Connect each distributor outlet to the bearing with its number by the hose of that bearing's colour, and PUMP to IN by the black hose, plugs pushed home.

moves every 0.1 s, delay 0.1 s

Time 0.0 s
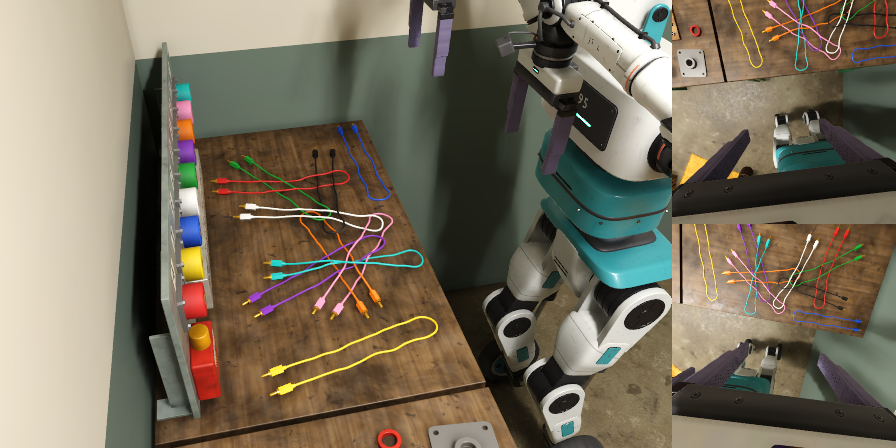C541 R550641541500600500476500597128e591589602 L592655479500600500476500597128e619601410

hold
B504500504
B516500514
B531501526
B544502538
B553502546
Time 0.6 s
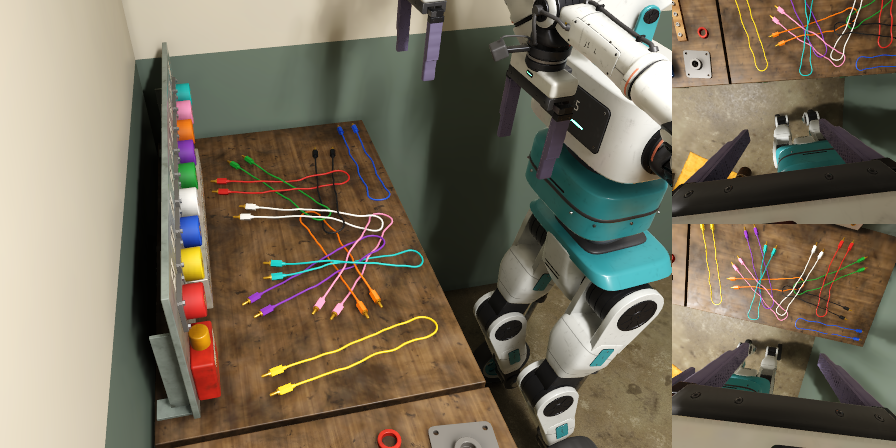C541 R541640533499600500471500596128e582589598 L586655473499600500471500596128e617601407

R499500498 B558502550
B557502549
L500500499 B551502544
R501500500 B541502536
B528501525
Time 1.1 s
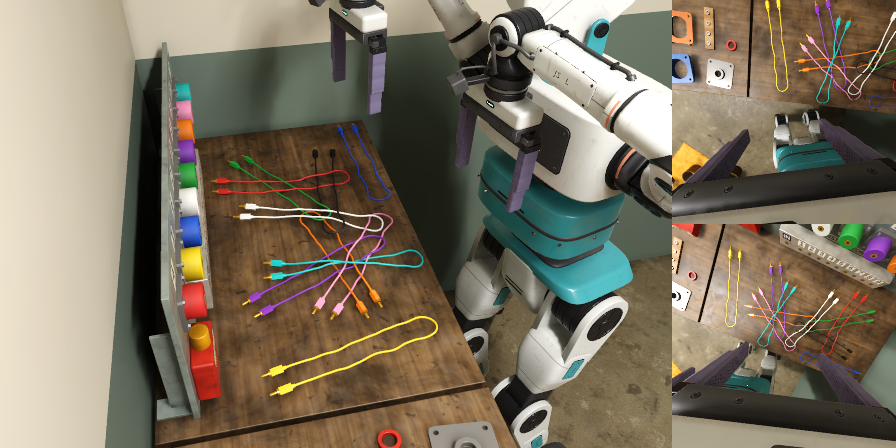C541 R511641502500600500454500589128e541589573 L566655451500600500454500589128e609601392

B512500512
R502499503 L502499503
L502499503
hold
hold
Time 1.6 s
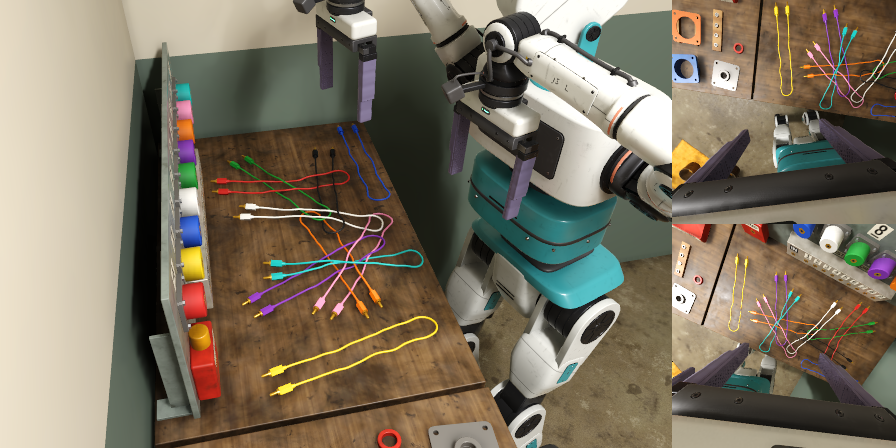C541 R508640497500600500452500588128e531589566 L564655448500600500452500588128e608601388

hold
hold
hold
hold
R500500500500500500460 L505500496503500502460
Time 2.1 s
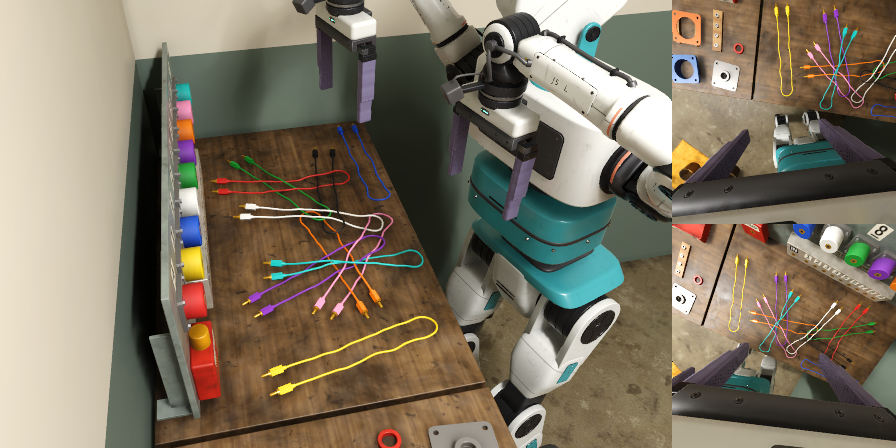C541 R507641497500600500452500588128e531589566 L564655447500600500452500588128e608601388

R500500500500500500460 L513500492506499504460
R501500499500500500460 L526499488510499506460
L537499485512499507500
R500500500500500500460 L544500484511499507460
R500499500500500500460 L547501486510498506460
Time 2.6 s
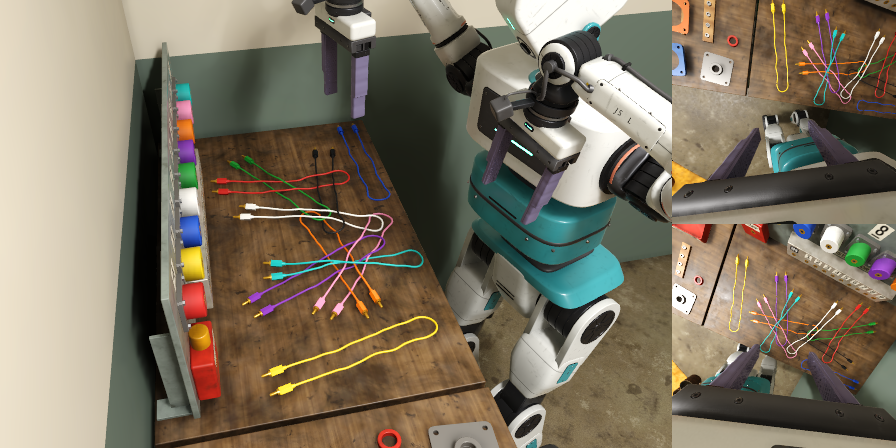C541 R507641497500600500452500587088e531589566 L576655441489598515451481585078e624609376

R500500501500500500460 L548501488509498505460
R500500500500500500460 L548501489508499505480
R500500500 L546501490507500504500
L541501492506500503500
L530501494504500501500
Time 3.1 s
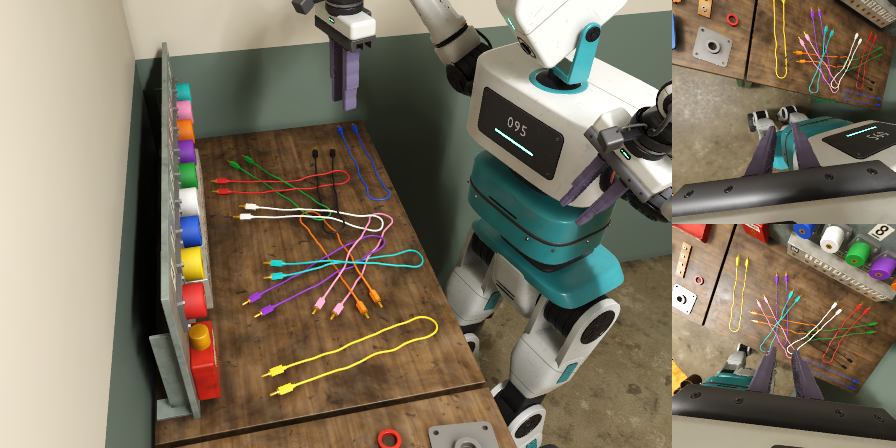C541 R507641497500600500452501588029e531590567 L601656435478593530452463580029e658632370

L518501496502500500500
L508500498
hold
hold
hold
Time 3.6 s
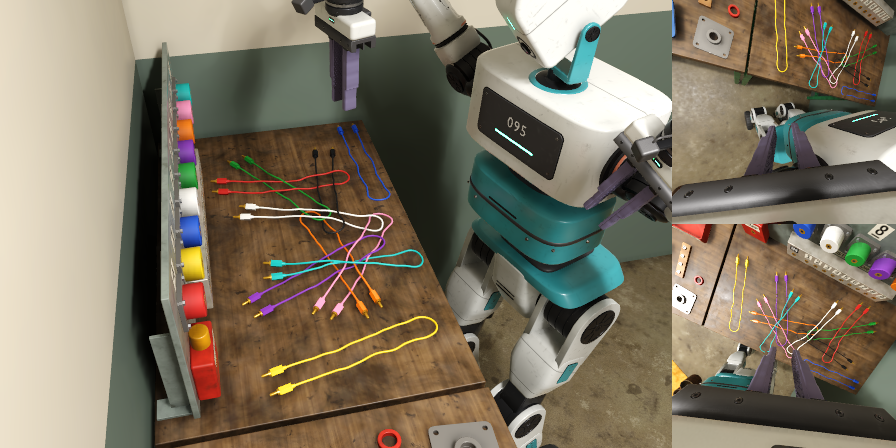C541 R507641497500600500452500588029e531590567 L608656434477592533453460578029e668640372

hold
R500500499
R501501497499502500500 L500500500501500500500
R502502494498505499500
R503502492496507499500
R503502489495510498500
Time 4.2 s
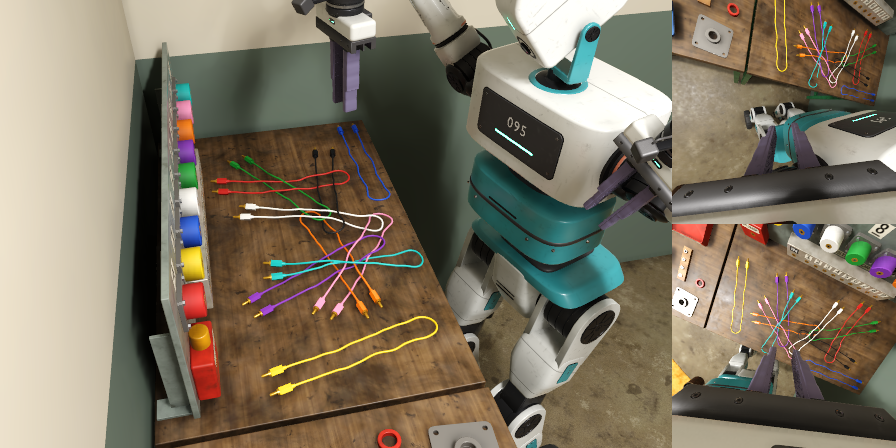C541 R508641496501600498455502589029e531590566 L608656434477591534453459578029e668640372

R504503487493512497500
R505503483492514497500
R507502481491517495500
R508502479491519494500
R509501476490521492500
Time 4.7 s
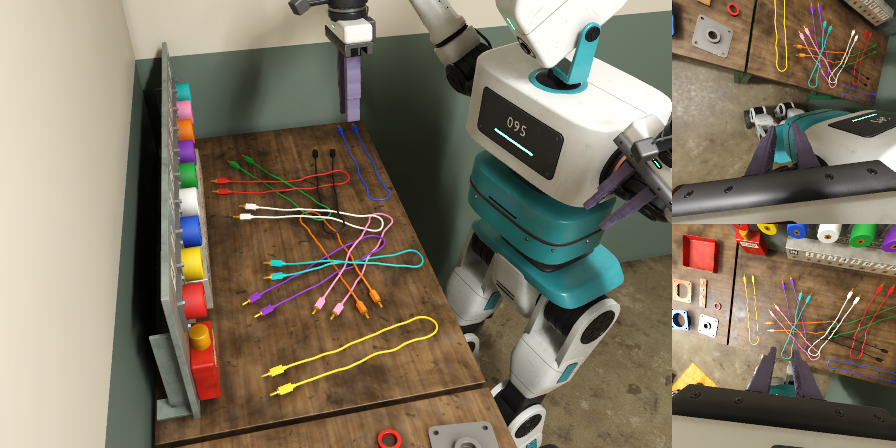C541 R510642488504599485478516596029e531590568 L608656434477591534453459578029e668640372

R509500474489524490500
R510498473488526488500
R511496473488527485500e496506508
R512493472488528483500e495507508
R511491471488529481500
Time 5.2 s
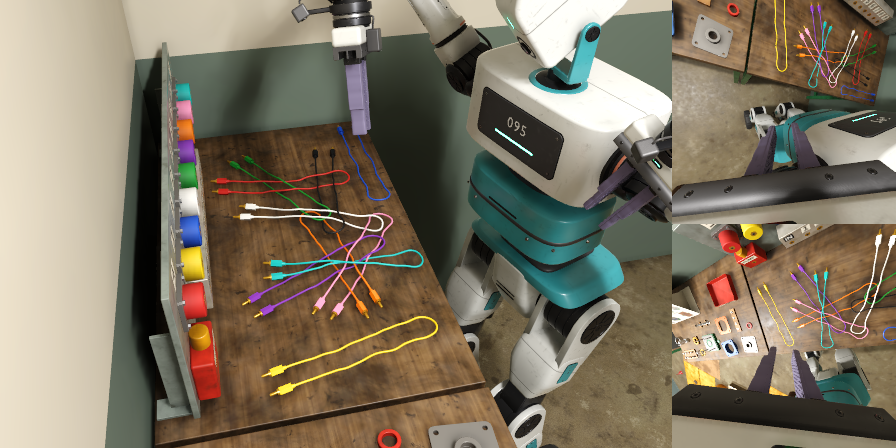C541 R516642474511592462527534590029e530592570 L608656434477591534453459578029e668640372

R511489471488530478500
R510486472488531475500
R509483473489531472500e497507508
R507482474489530469500e495509507
R505480475489529467500e496507508
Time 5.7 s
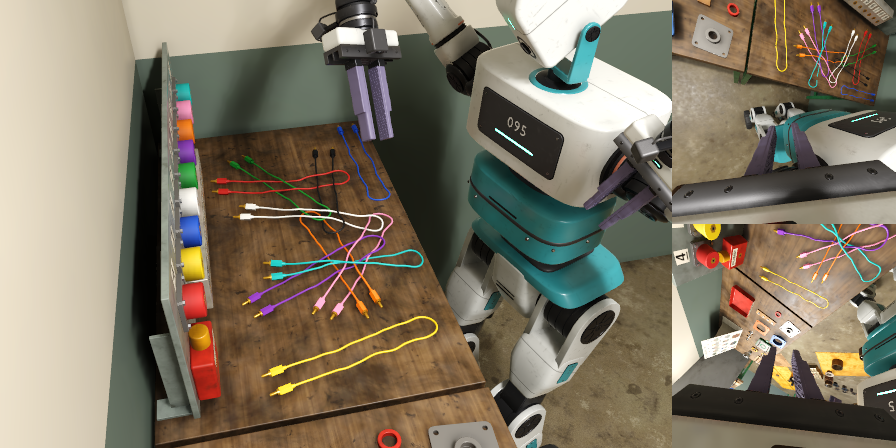C541 R522634457518572433587521545029e528595575 L608656434477591534453459578029e668641372

R503478478490529465500e497506508
R502477481491527464500e498506508
R499477483491526463500e498507507
R496477485491524461500e498506508
R494477488490523461500e498506507
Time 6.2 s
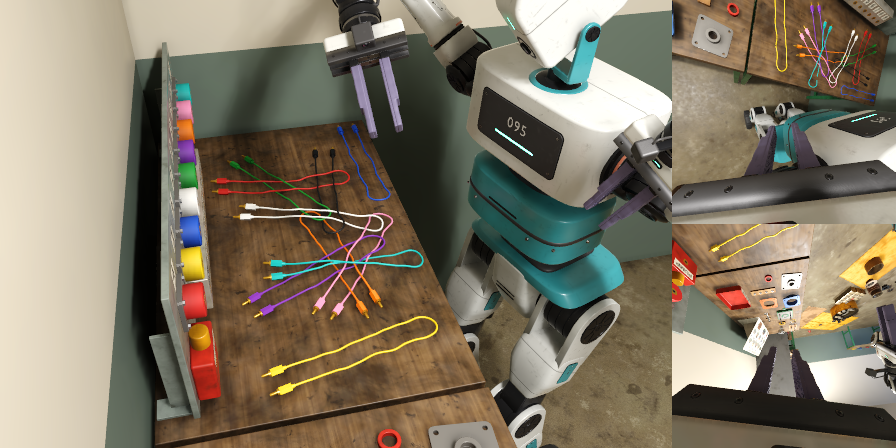C541 R522624446517548414595468501029e528597578 L608656434477591534453459578029e668641372

R491478491491521461500e498506507
R490479493491519461500e499506506
R488480495491517462500e499506506
R487482497490515463500e499505506
R486484499490514465500e498505506
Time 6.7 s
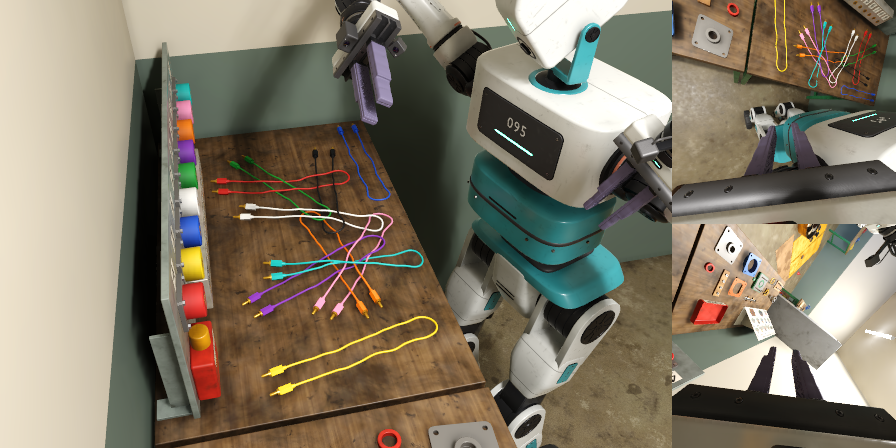C541 R518612441507522403545412483029e527600581 L608656434477591534453459578029e668641372

R486487501491513467500e499505505
R486488503492511469500
R486490503492509472500
R487492503492508474500
R488494504492507477500
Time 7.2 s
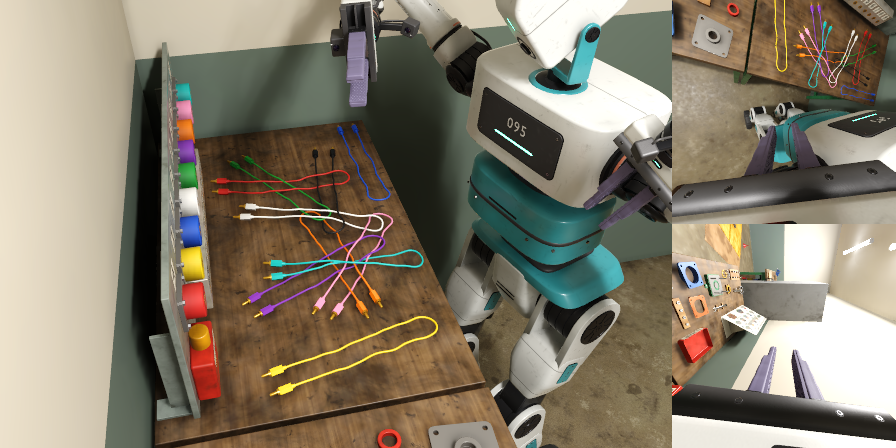C541 R510604442492505400483402497029e527602584 L608656434477591534453459578029e668641372

R489495504493506481500
R491496504494505484500e501500502
R492496503495504487500e502498502
R495497502497502490500
R496499502498502493500
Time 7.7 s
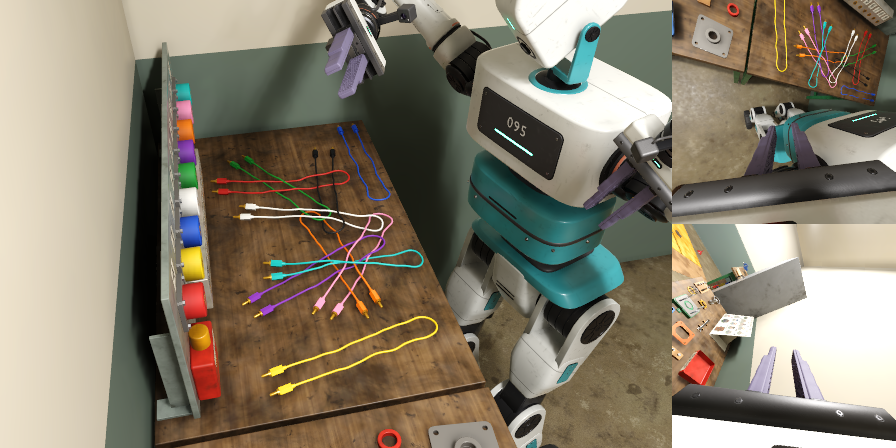C541 R504602444482497402451414512029e526604585 L608656434477591534453459578029e668640372

R497499501499501496500
hold
R500500500500500500500
hold
hold
hold
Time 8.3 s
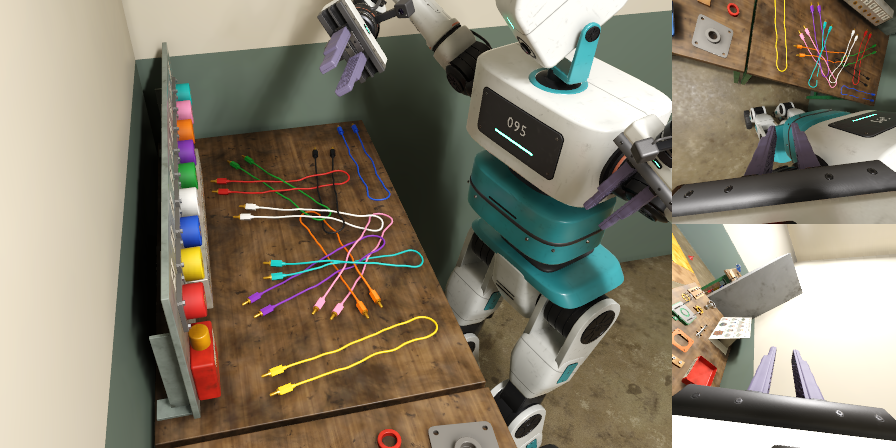C541 R503601445480496402445418515029e526604585 L608656434477591534453459578029e668640372

R499501500499500499500
R497501500498501498500
R493501500498502496500
R490501501497503493500
R486503501495504490500
R482505502494505488500e486518499
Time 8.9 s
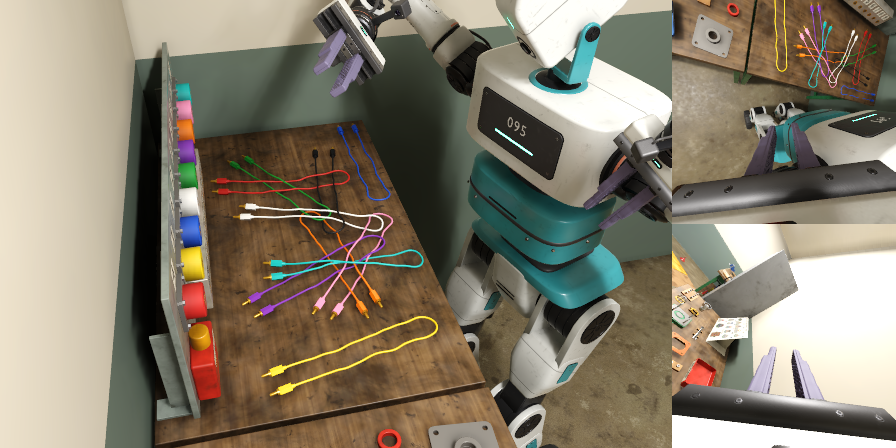C541 R500602445477494403440422519029e525606585 L608656434477591534453459578029e668640372

R477508504493506487500e485521500
R472511507493507485500e487521501
R469515510493509483500e487523501
R464520513493511481500e487526502
R461527516494512479500e489527502
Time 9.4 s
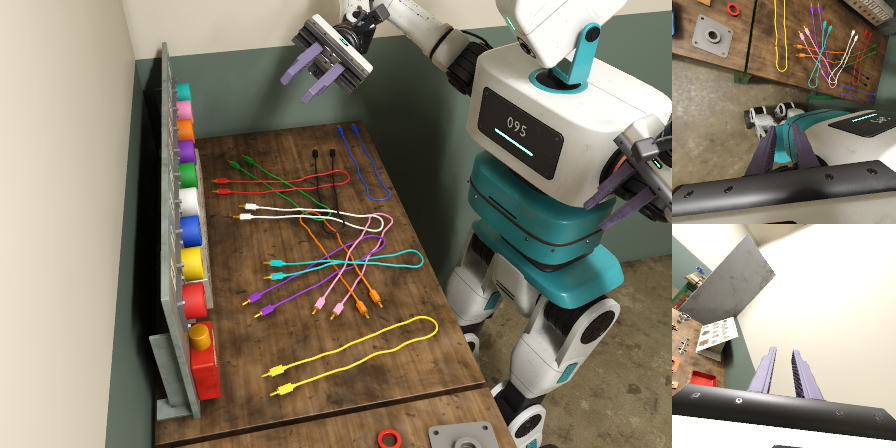C541 R487607448463490408426444536029e518616585 L608656434477591534453459578029e668640372

R458534521494514478500e491528504
R458540526495515478500e493529505
R459547530496516477500e494532506
R461554535498518476500e497530508
R464559539500519476500e500527510
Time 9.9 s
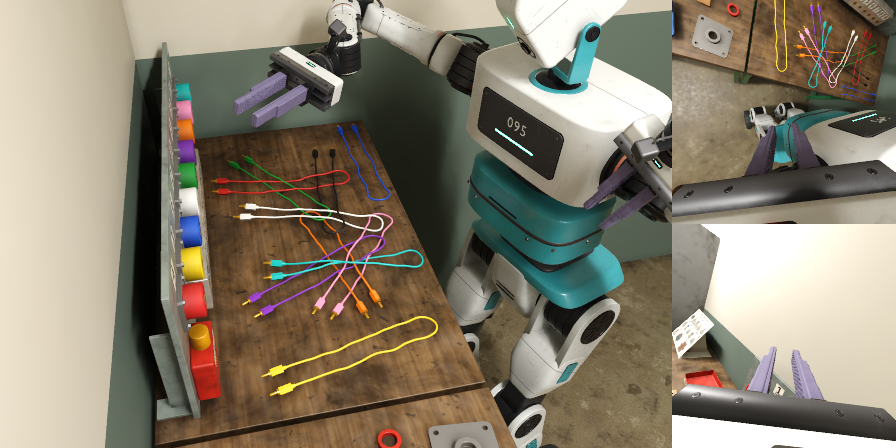C541 R465626460438502422423481561029e513632588 L608656434477591534453459578029e668640372

R470563543501519477500e502527510
R476566547502519477500e504526510
R483567550504518478500e506524511
R490565551505518479500e507519512
R497562551506517480500e509517511 Le500500500
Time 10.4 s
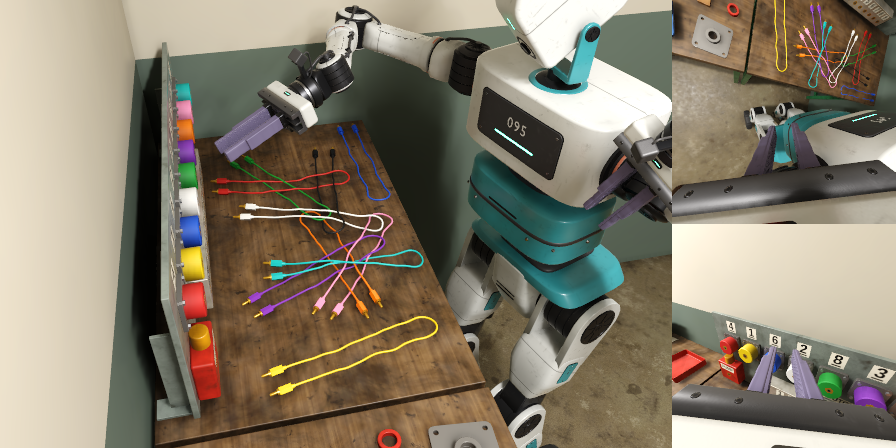C541 R450661485422534448447509584029e515647594 L608656434477591534453459578029e668640372

R503558551507516481500e510515512
R508554550508515482500e509512509
R511547547508514483500e509511510
R514541544507513485500e508507507
R515535540507512487500e508506508
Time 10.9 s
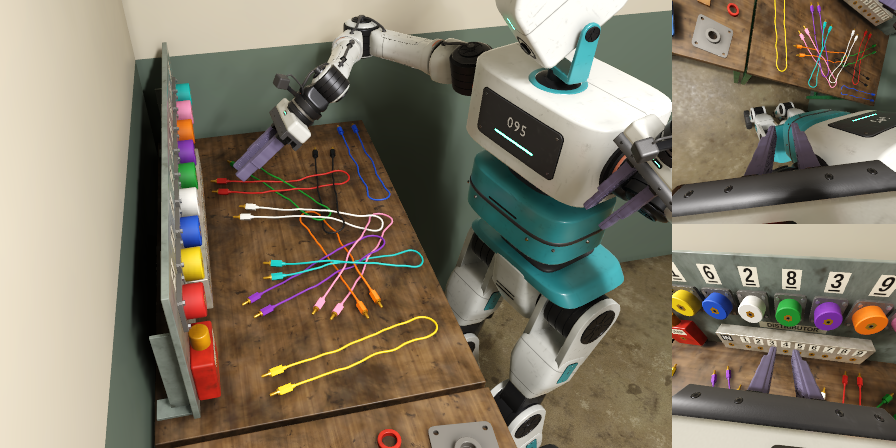C541 R453691512428566476478511597029e520654600 L608656434477591534453459578029e668640372

R515528534507509489500e507505507
R513523529506507491500e506501506
R512517523505506493500e504502503
R509512517504505495500
R506508511503503496500
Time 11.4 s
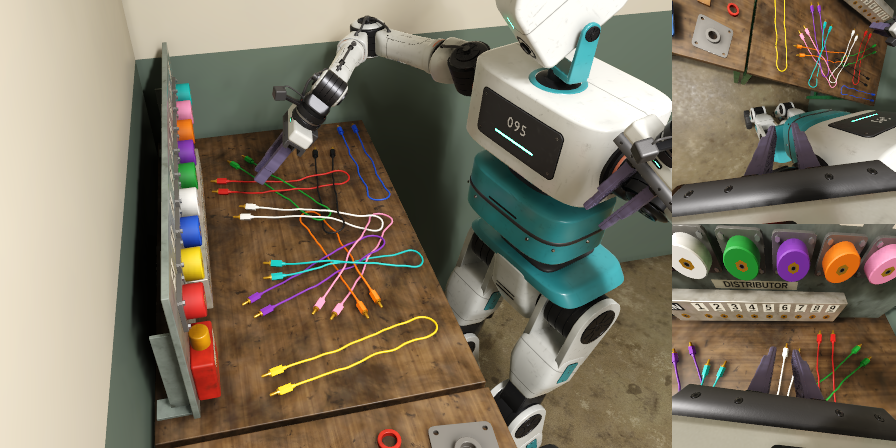C541 R461706530441580496496502600029e525656604 L608656434477591534453459578029e668640372

R503503506
hold
hold
hold
R491506497500501500500
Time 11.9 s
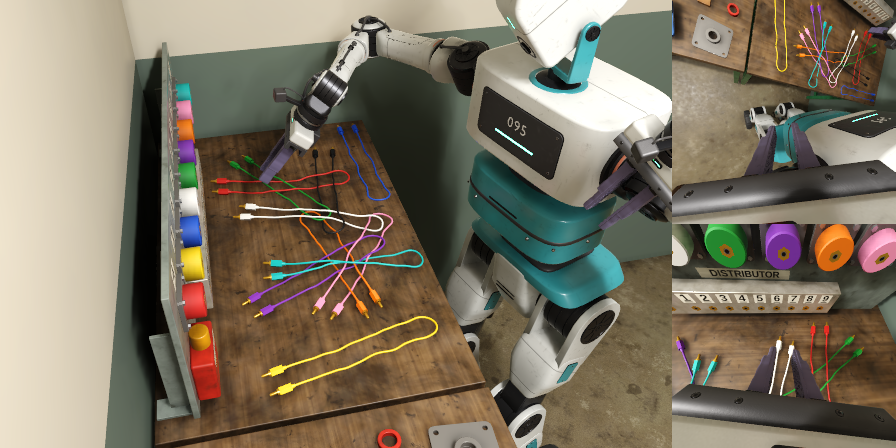C541 R462708533443582499498500600029e525656605 L608656434477591534453459578029e668640372

R481514495500502500500
R472525494500501500500
R469533493500499500500
R479531495
R492524498
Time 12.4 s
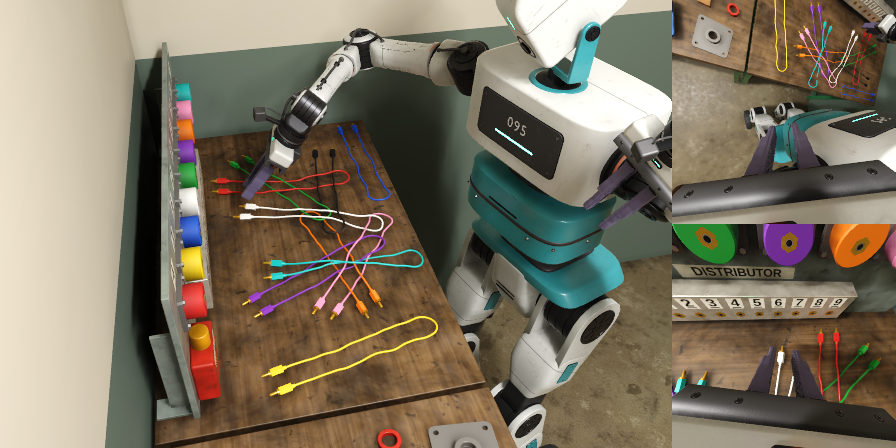C541 R450721530443582500499500600029e520663598 L608656434477591534453459578029e668640372

R499512500
hold
hold
R500500500
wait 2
R500507500
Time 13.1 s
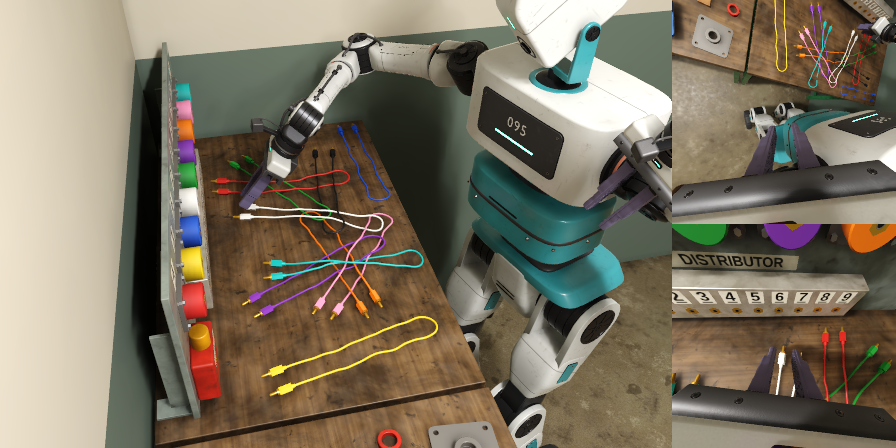C541 R449724530443582499499500600029e520664598 L608656434477591534453459578029e668640372

R500515500
R500522499
R500526499
R500521499
R500513500
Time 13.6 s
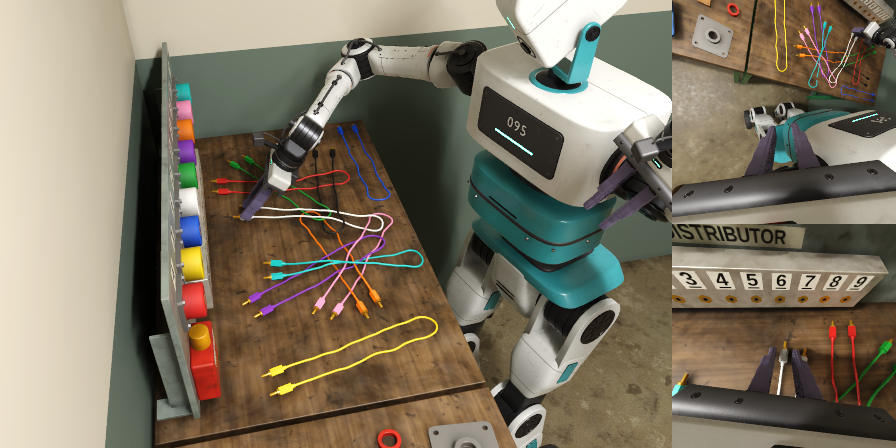C541 R449734530443582500499500600029e520667597 L608656434477591534453459578029e668640372

R500506500
hold
hold
R500501500500500500471
hold
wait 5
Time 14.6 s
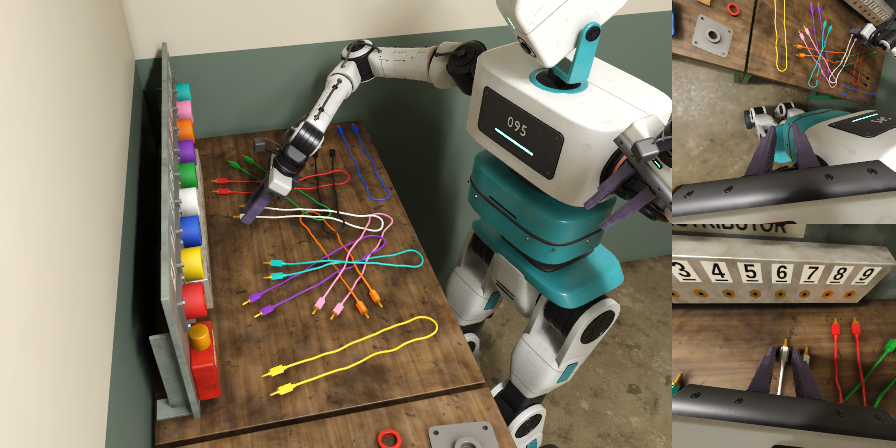C541 R449736530442582499499500600029e520668597 L608656434477591534453459578029e668640372

hold
hold
hold
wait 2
R500489501
R500475500
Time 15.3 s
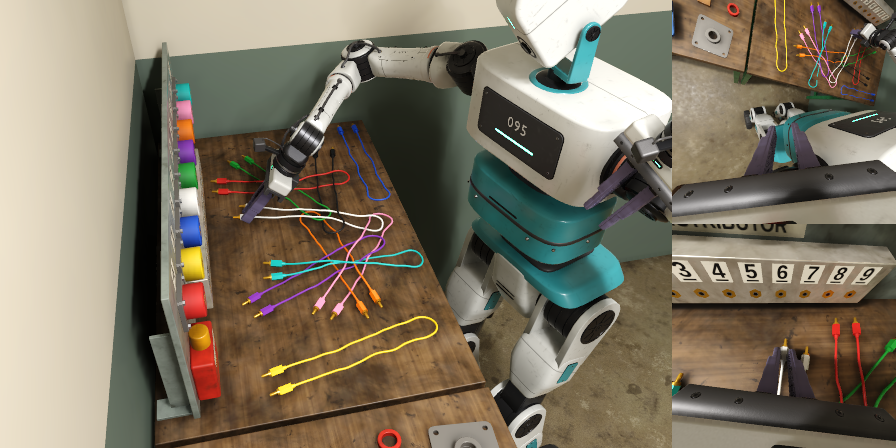C541 R449736530443582499499500600014e520668597 L608656434477591534453459578029e668640372

R499457499
R501448494
R509465473500496500500e489496488
R516488451500492500500e482507474
R520496440500491500500e479513465
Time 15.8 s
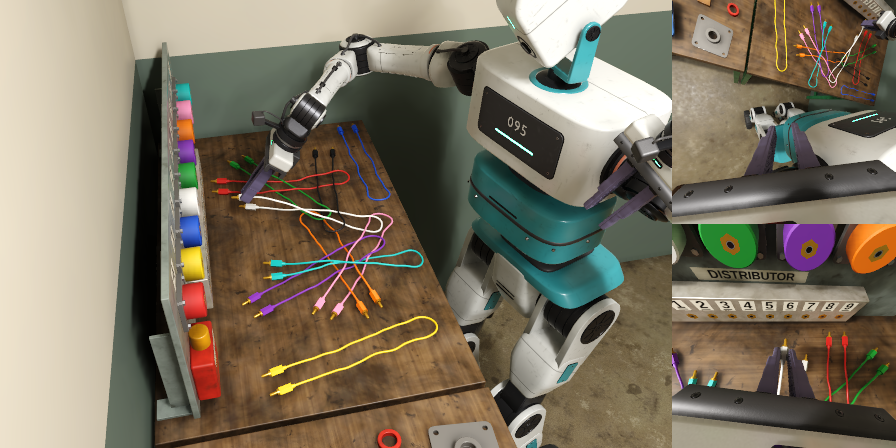C541 R452717522443582497495500600014e518663596 L608656434477591534453459578029e668640372

R521494438500491500500e479513460 L500500500
R519493438500492500500e480512455
R512497442500493500500e483510455
R492512459499496500500
R474524479
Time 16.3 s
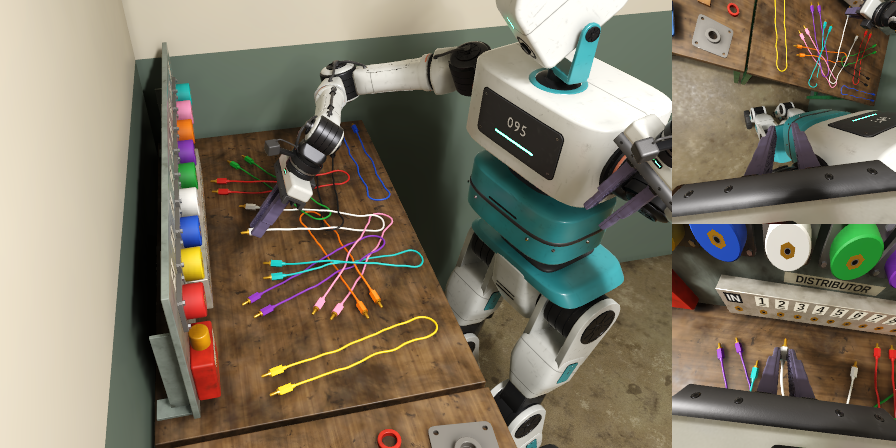C541 R460715490444582489480500598014e507670573 L608656434477591534453459578029e668640372

R472523492499499500500
R480513496
R490505499
R496501500
hold
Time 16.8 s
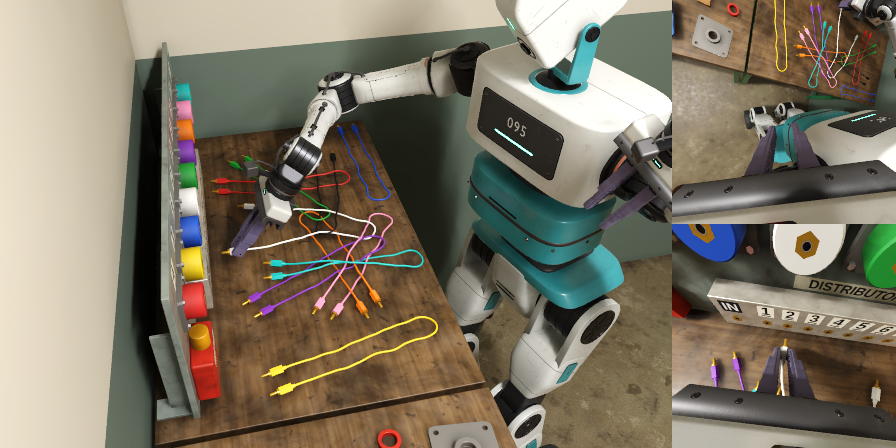C541 R450723486444582488479500598014e506673567 L608656434477591534453459578029e668640372

hold
hold
R492499498
R485499497
R485499497
R489500498500500501500
